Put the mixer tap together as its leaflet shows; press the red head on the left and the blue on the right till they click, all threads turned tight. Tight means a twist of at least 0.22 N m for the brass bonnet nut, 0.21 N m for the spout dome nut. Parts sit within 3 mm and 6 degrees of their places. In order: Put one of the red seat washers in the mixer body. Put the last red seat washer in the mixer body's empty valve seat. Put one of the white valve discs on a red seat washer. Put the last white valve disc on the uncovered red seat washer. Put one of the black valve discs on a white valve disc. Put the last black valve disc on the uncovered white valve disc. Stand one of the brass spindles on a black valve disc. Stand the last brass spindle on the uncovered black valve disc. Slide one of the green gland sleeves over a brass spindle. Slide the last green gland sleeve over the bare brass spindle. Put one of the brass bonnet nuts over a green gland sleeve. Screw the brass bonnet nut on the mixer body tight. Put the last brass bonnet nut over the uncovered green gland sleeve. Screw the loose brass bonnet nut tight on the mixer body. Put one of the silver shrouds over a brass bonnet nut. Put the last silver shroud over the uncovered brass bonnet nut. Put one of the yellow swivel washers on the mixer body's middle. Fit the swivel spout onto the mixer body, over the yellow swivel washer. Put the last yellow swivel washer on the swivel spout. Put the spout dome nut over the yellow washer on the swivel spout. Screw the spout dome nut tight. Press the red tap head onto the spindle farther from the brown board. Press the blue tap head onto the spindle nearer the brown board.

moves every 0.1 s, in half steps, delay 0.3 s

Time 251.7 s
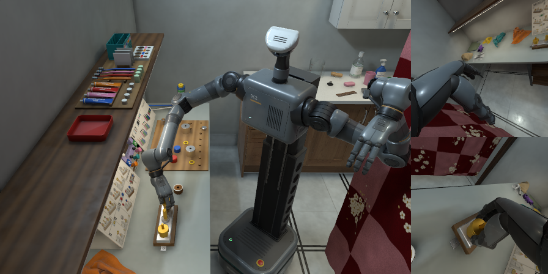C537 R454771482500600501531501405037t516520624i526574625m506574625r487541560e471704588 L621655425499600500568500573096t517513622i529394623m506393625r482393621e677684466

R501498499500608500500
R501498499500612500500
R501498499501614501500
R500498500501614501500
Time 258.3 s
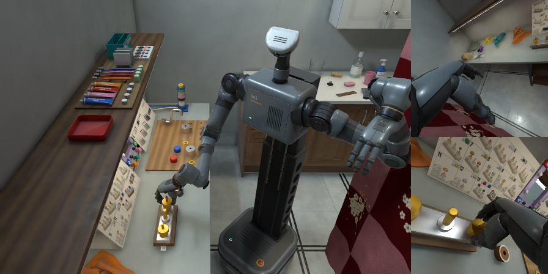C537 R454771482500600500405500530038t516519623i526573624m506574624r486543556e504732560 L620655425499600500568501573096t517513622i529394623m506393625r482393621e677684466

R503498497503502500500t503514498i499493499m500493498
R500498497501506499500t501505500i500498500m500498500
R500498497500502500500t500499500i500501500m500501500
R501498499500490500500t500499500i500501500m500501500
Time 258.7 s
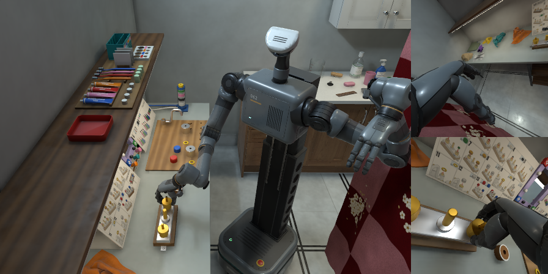C537 R454771482500600500405500531038t517519623i526574624m506574624r486543556e504732560 L621655425499600500568501573096t517513622i529394623m506393625r482393621e677684466

R503500500500454500500t500498500i500502500m500501500e481500549
R501500501500418500500t500498500i500502500m500502500
R501500504500400500500t500497500i500503500m500503500
R501500504500398500500e455474597
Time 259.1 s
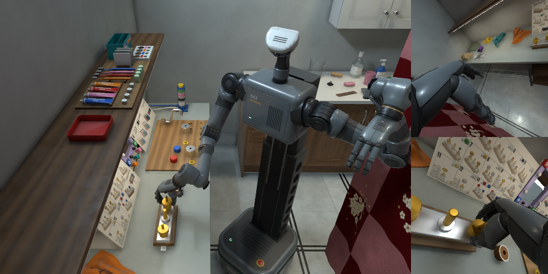C537 R454771481500600500402500519042t516517624i526576625m506576625r486543556e503732563 L621655425499600500568501573096t517513622i529394623m506393625r482393621e677684466

R501500501500398500500t500498500r500499502
R500500500500398500500r500498506
R500500500499398499500r500498508
R500500503499398499500e426424544
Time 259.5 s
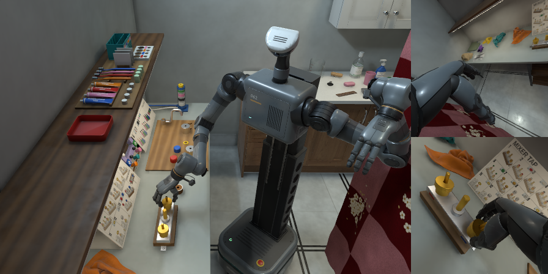C537 R454771481500600501415500447047t516515624i526578625m506579625r486542557e493727583 L621655426499600500568501573096t517513622i529394623m506393625r482393621e677684466

R500500503499400499500r500500504
R497500503499402499500
R496500501499406499500i500501500r500500502
R493498501500408500500t501502500i500499500m500498500
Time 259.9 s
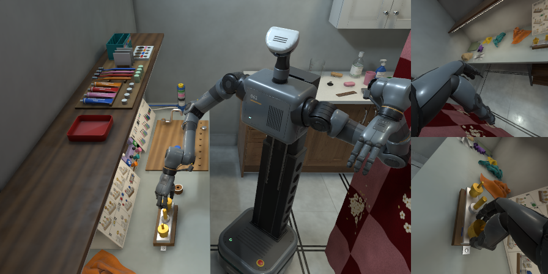C537 R455772482500600501475501403048t516514624i526578625m506579625r487540565e478712592 L621655426499600500568501573096t517513622i529394623m506393625r482393621e677684466

R494498500501404499500t501507500i499493500m500493500e474474439
R499496499500402497500t500512500i499488500m500487500
R503496497499426496500t500512500i500498500m500492500
R501496499499462499500t500508498i500498499m500497498r500500499
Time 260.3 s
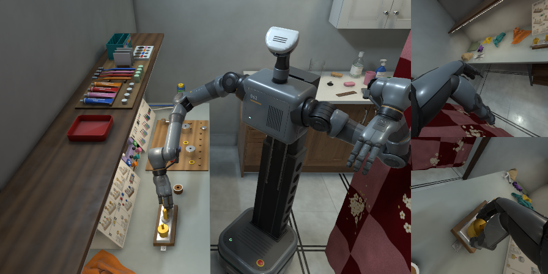C537 R454772482499600501535501406047t517515624i526578625m506578625r487540566e469701587 L621655425499600500568501573096t517513622i529394623m506393625r482393621e677684466

R500498500500486500500t502523494i499492498m500492496r500500497
R500498500500494500500t503535488i499484496m500485493
R501498499501524499500i499484496m500483494r500500497
R503498497501564499500t503536488i498481495m500480493r500500497
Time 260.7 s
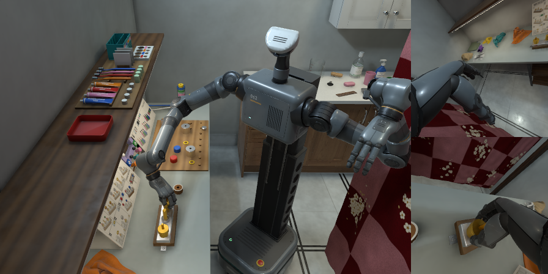C537 R454772482500600500572500431038t517520624i526574625m506574625r487540565e467700575 L620655425499600500568501573096t517513622i529394623m506393625r482393621e677684466

R503498500501586501500r500500497
R503498500499590501500r500500497
R501498499497590500500t505536487r500500497
R501498499497590500500
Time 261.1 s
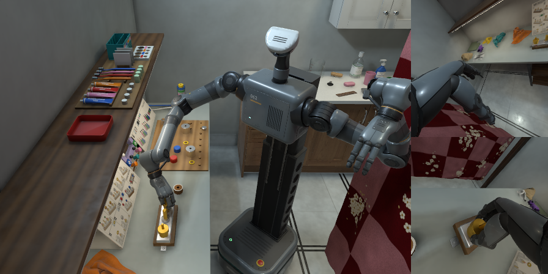C537 R454772482500600501542501409036t516520624i526573624m506574625r487540561e468701583 L621655425499600500568501573096t517513622i529394623m506393625r482393621e677684466

R501496499500592500500r500501498
R500496497500594500500e566582502
R499496499499574501500
R500496500497538503500t506536487r500501499
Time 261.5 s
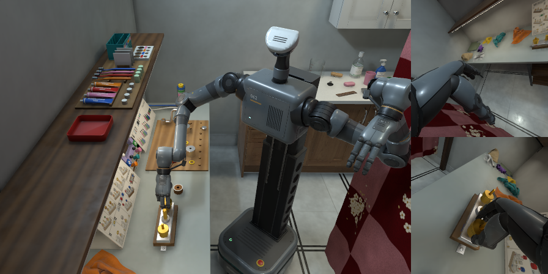C537 R454772482501600501477501403036t515521623i526573624m506574625r487541558e475708592 L620655425499600500568500573096t517513622i529394623m506393625r482393621e677684466

hold
hold
hold
hold
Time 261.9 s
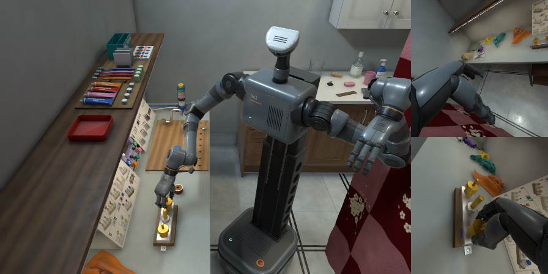C537 R454772482500600499446500416036t515521623i526573624m506574625r487542557e483718591 L621655425499600500568501573096t517513622i529394623m506393625r482393621e677684466

R500496500500528500500
R499496499500556500500
R499496499500566500500
R500496500500562500500t508536487r500501499
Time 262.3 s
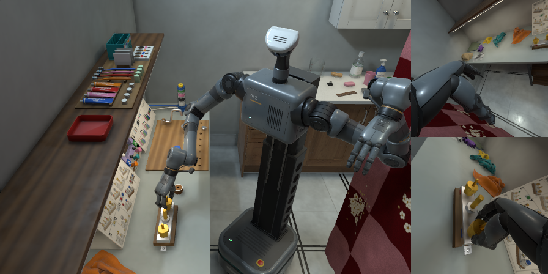C537 R454772482500600500440500420036t515521623i526573624m506574625r487542557e485719590 L620655425499600500568501573096t517513622i529394623m506393625r482393621e677684466

R499496501500540500500e516518473
R499496501501516501500
hold
R500496503500502500500t511537487
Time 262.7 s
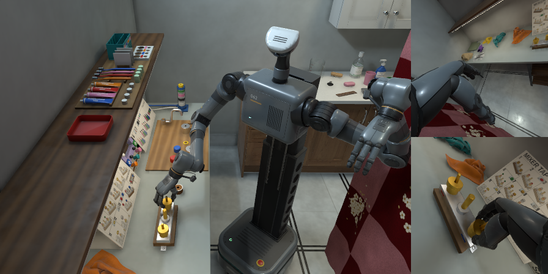C537 R455772481500600499414500450036t513520623i526572624m506574625r486543556e492726583 L621655425499600500568500573096t517513622i529394623m506393625r482393621e677684466

R500496503500506500500
R499496501500532500500
R499496501500556500500
R501496501500544500500
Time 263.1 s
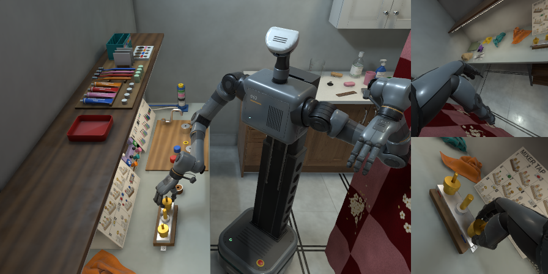C537 R454772481500600500412500452036t515520623i526573624m506574625r486543556e492726583 L620655425499600500568500573096t517513622i529394623m506393625r482393621e677684466

hold
R500496503500506500500
hold
R500496503500508500500t512537487
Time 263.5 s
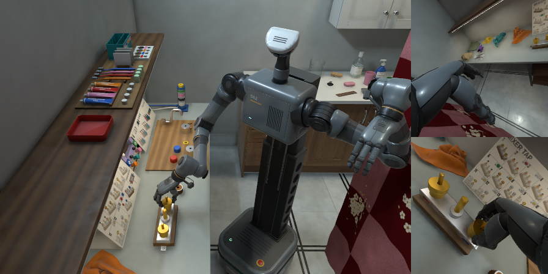C537 R454772481500600500403500476036t514520623i526572624m506574625r486543556e496729577 L621655425499600500568500573096t517513622i529394623m506393625r482393621e677684466

R500498503500534500500
R500498503501558499500e519508445
R500498503503546500500
hold
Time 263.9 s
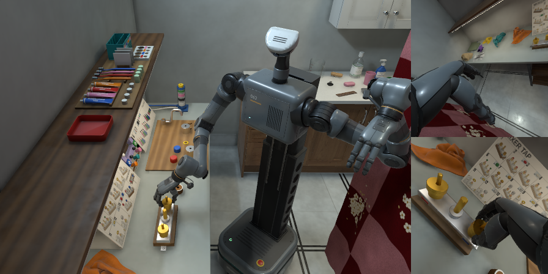C537 R454772481500600499402500480036t514520623i526573624m506574625r486543556e496730576 L620655425499600500568500573096t517513622i529394623m506393625r482393621e677684466

R503498503
R503498503500502500500
R503498503500506500500
R501498504500528500500t504536487
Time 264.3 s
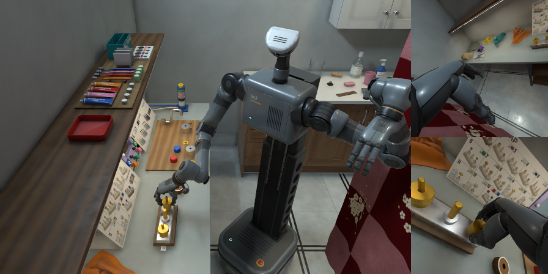C537 R454772481500600500400500504035t521521624i526572624m506574625r486543556e499731569 L620655425499600500568500573096t517513622i529394623m506393625r482393621e677684466

R501498504500548500500
R503498506501538499500
R503498506501518499500
Rt501532488i499485496m500477491
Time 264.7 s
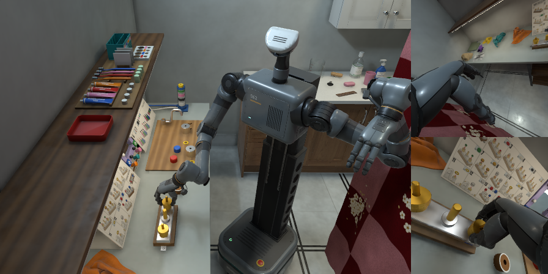C537 R454772480500600499402500521036t518521623i526571624m506575625r486543556e501731563 L620655425499600500568500573096t517513622i529394623m506393625r482393621e677684466

R504498513
R506498511t499524492i499489497m500482494
Rt500509498i500496499m500494498
Rt500499500i500501500m500501500
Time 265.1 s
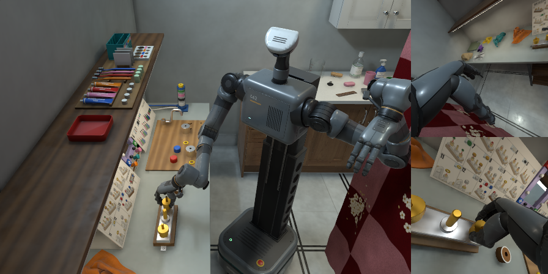C537 R454772480500600499404500528032t523524623i526570624m506575625r486543556e502731561 L620655425499600500568500573096t517513622i529394623m506393625r482393621e677684466

Rt500499500i500501500m500501500
Rt500499500i500501500m500501500
Rt499499500i500501500m500502500
Rt498495500i500503500m500505500r500499502
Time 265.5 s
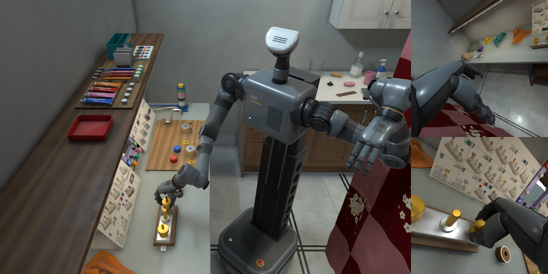C537 R454771480500600500404500529036t524522623i526572624m506577625r486543556e502731561 L620655425499600500568500573096t517513622i529394623m506393625r482393621e677684466

Rt495488500i501510500m500509500r500499505
Rt493488500i501511500m500506500r500499505
Rt495493500i501507500m500502500r500499505
R501502499t497499500i500501500m500498499r500499505 L501500501
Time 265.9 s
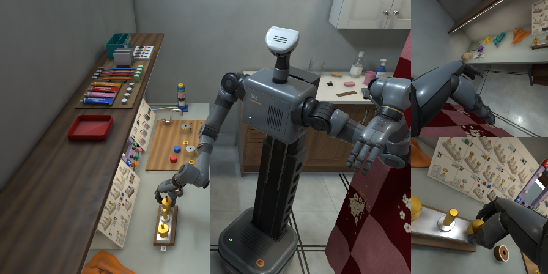C537 R454771481500600500404500530048t522515624i526578625m506582625r487542558e502731561 L620655425499600500568501573096t517513622i529394623m506393625r482393621e677684466

Rt499502500i500498500r500499504
Rr500499503
R500498500r500499502
R499498501
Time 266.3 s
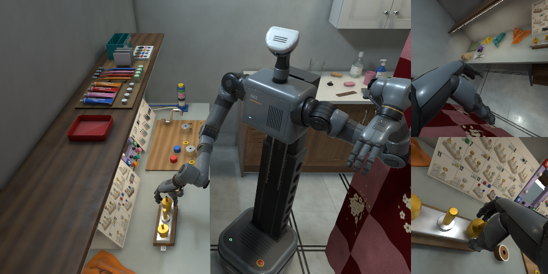C537 R454771481500600500404500529059t517509624i527585625m506584625r487541564e502731561 L621655426499600500568501573096t517513622i529394623m506393625r482393621e677684466

L499498501
R499496501
R500482500 L499500499
R500466500
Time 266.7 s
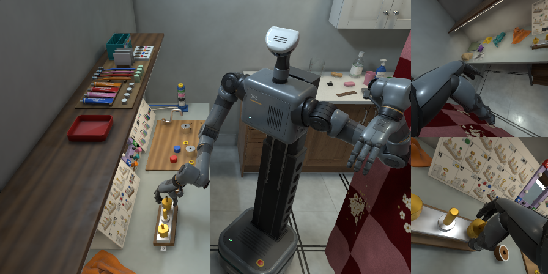C537 R454771481500600500404500529056t517510624i527583625m506583624r487540567e502731561 L621655425499600500568501573096t517513622i529394623m506393625r482393621e677684466

R500444497500496500500
R502432493500490500500
R502442482500480500500e477488497
R500462472501470501500
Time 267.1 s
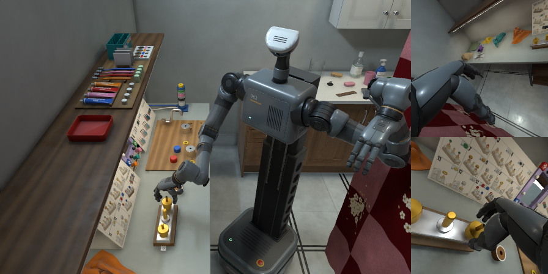C537 R454766481500600500404500529056t517510624i527583625m506583624r487540567e501731561 L621655425499600500568501573096t517513622i529394623m506393625r482393621e677684466

R499474467501464501500
R499478465500462500500
R500482466499462499500
R499484467499464501500
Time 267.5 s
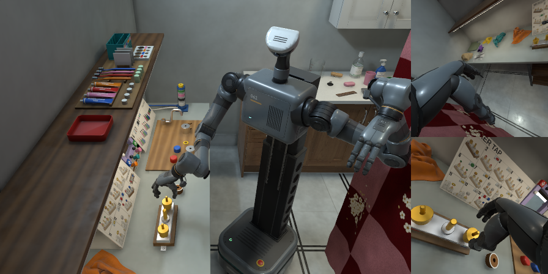C537 R454754476500600500400500508056t517510624i527583625m506583624r487540567e496728560 L621655425499600500568501573096t517513622i529394623m506393625r482393621e677684466

R499486467499464501500
R500488466500462500500
R500490466500462500500
R500492466499464499500
